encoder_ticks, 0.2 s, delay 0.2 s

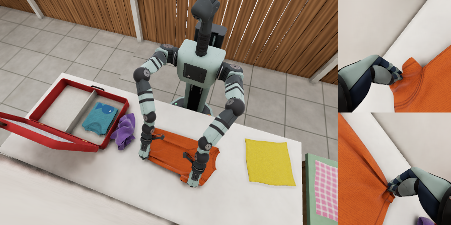R joints 110 7 43 69 34 3 -25, 669 -74 27, 6 2 -100, 99 10 6, 0, tips 12 35 104, 19 43 106, 3 42 106, -10 38 102. L joints 111 15 38 59 36 -9 -28, 699 212 53, 0 -1 -100, -99 -10 0, 0, tips 13 -32 105, 18 -42 106, 3 -39 106, -11 -38 102. Torso joints 634. Base. Camera 872 166 1082, -44 -20 -87, -41 91 0
3298,2128,2542,2836,2432,2077,1762,0,12,35,104,19,43,106,3,42,106,-10,38,102,3314,2221,2478,2724,2454,1950,1731,0,13,-32,105,18,-42,106,3,-39,106,-11,-38,102,634,0,0,2048

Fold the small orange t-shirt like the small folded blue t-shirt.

3330,2158,2543,2933,2419,2171,1785,0,19,75,76,14,16,90,5,28,97,-10,38,102,3411,2297,2517,2924,2503,2058,1759,0,20,-74,76,15,-16,90,5,-25,97,-11,-38,102,635,0,0,2048
